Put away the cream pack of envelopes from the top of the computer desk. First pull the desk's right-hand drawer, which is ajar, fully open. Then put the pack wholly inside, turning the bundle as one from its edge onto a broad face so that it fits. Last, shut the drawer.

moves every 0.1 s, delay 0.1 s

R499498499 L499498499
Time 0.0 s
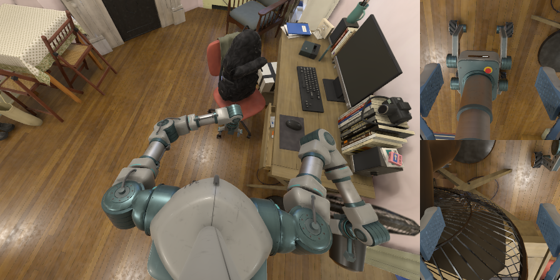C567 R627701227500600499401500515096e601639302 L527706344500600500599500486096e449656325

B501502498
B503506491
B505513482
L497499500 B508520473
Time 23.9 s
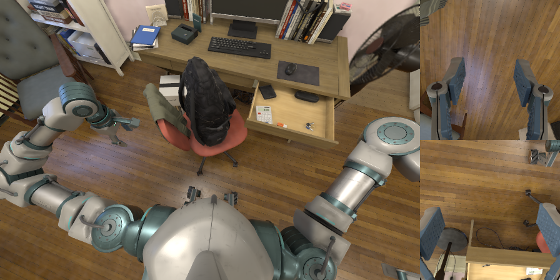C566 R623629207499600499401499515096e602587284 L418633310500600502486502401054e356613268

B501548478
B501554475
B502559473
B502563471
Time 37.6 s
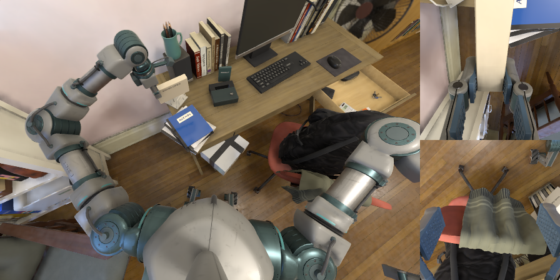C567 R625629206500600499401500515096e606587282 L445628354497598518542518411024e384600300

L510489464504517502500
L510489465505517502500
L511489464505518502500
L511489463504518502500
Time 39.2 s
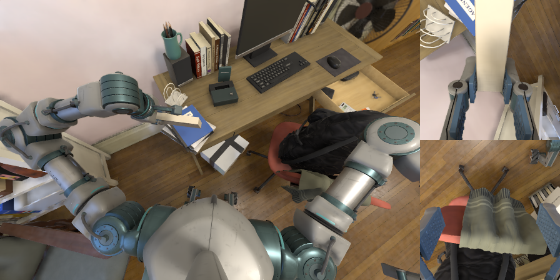C567 R625629207500600499401500515096e606587282 L455618321505594533486534407024e379595293

B492480505
L504497498501500500500 B489474506
B487468508
B484461509
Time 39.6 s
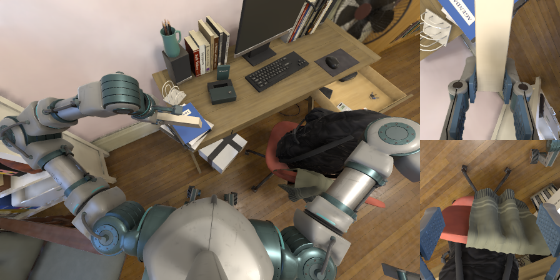C567 R626628206500600499401500515096e610587281 L457619321505594534487534407024e383595292

B482456510
B480451511
B478447513
B477444514
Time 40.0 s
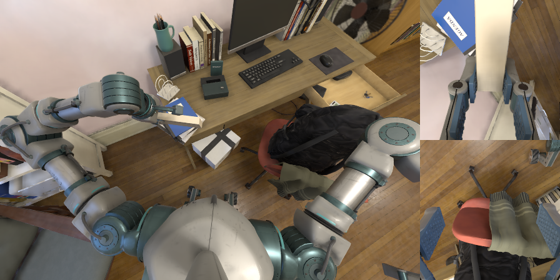C567 R626629206500600499401500515096e608587282 L457618321505594534486534407024e381595294

L501498498 B476441514
B474437514
B474435515
B473433516
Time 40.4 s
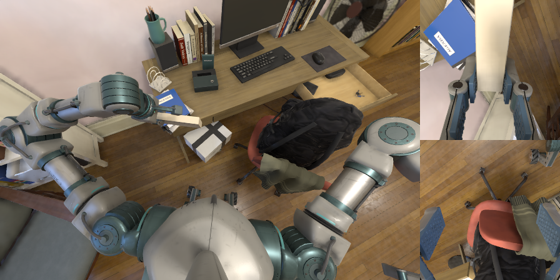C567 R626629206500600499401500515096e610587281 L456618321505594534487534407024e383595291

B472431516
B472431516
B473433516
B474434516
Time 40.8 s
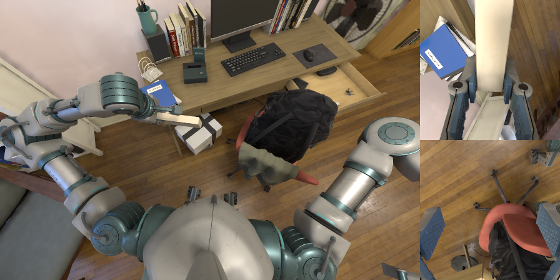C567 R625629207500600499401500515096e606587283 L456618321505594534486534407024e379595294

B474436515
B475438514
B476441514
B478445513
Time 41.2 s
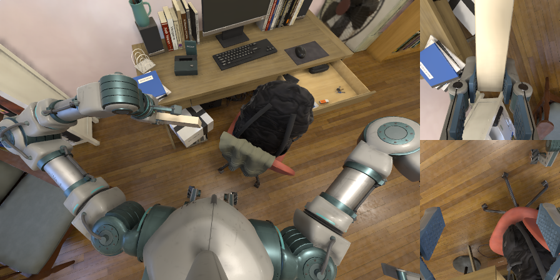C567 R625629207500600499401500515096e605587283 L455618321505594534486534407024e378595293

B479449512
B481454510
B483460509
B486466508
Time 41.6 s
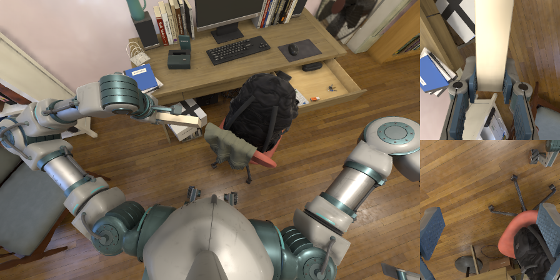C567 R624629207500600499401500515096e604587283 L455618321505594534486534407024e377595294

B489472507
B491478506
B493484504
B496491502
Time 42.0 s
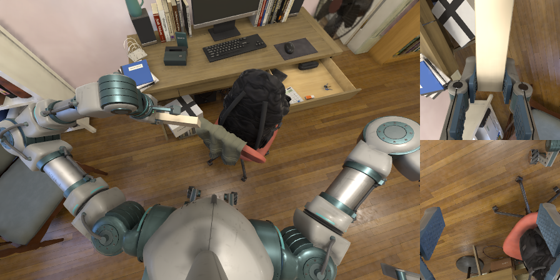C567 R624629207500600499401500515096e603587283 L454618321505594534486534407024e376596293

B499496501
B500494501
B500487501
B501479502
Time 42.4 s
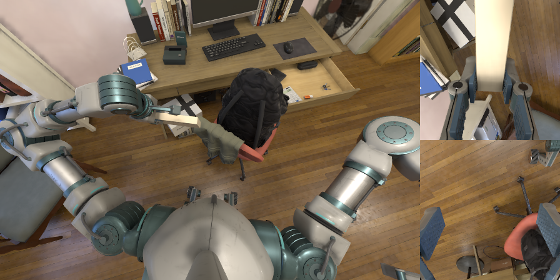C567 R625628207500600499401500515096e607587282 L455619321505594534487534407024e380596293

B501471504
B500462505
B500456506
B501451507
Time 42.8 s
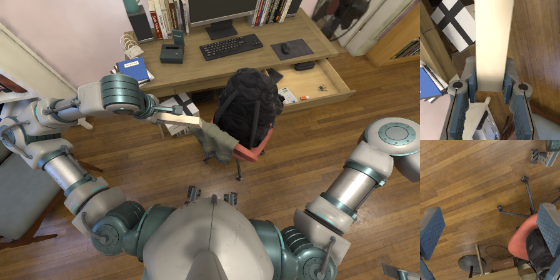C567 R627628206500600499401500515096e612587281 L457619321505594534486534407024e385595293

B501447507
B501442508
B501437509
B501434509
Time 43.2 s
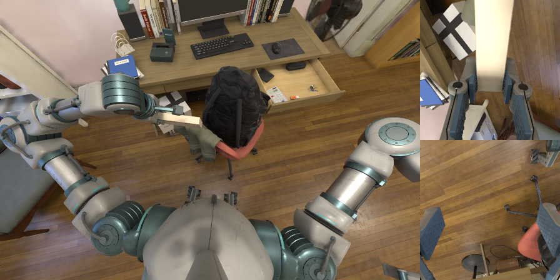C567 R626629206500600499401500515096e607587282 L456618321505594534486534407024e381595294

B501430509
B502428509
B502427510
B502428510
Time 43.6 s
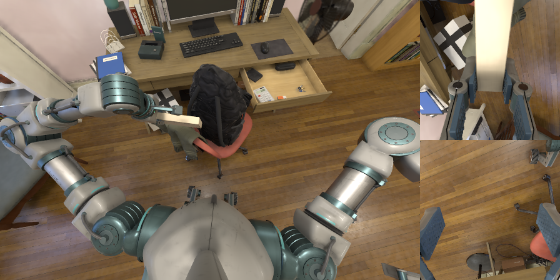C567 R626629207500600499401500515096e610587282 L456618321505594534486534407024e384595293

B501428510
B501429509
B501432509
B501436508
